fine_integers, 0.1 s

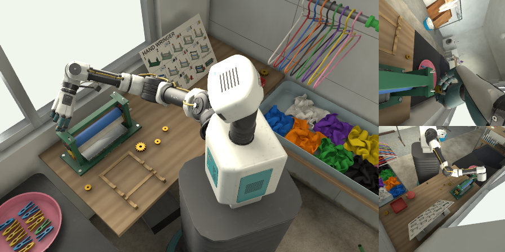R 530 -476 219, 56 8 -83, 10 98 16, 17, tips 16 31 124, 23 65 125, 5 62 124, -10 43 56, -22 42 50. Base. Camera 302 469 1255, -19 -59 -78, -95 31 0
53037,-47615,21895,1949,25440,1686,1736,1620,3139,12394,2304,6514,12533,544,6238,12440,-1006,4323,5564,-2213,4168,5032,0,0,0

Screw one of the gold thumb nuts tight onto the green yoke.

53181,-47619,21995,1921,25480,1979,233,1820,4939,11794,2132,5336,12194,551,5432,12059,-1017,4338,5553,-2183,4169,5021,2,10,5
